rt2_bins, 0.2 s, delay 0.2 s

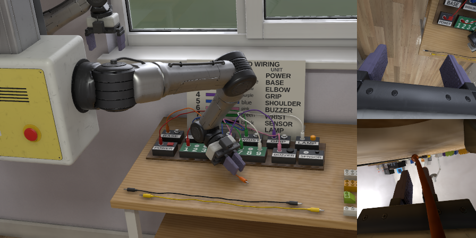R 377 -451 43, -53 -71 -47, 80 -60 0, 18. L 506 -7 399, 0 0 -100, 0 -100 0, 94. Base. Camera -1072 -758 974, 85 28 -45, 27 -96 -9

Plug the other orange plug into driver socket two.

0 128 127 124 128 128 128 205 128 128 128 128 128 128 0 128 128 128
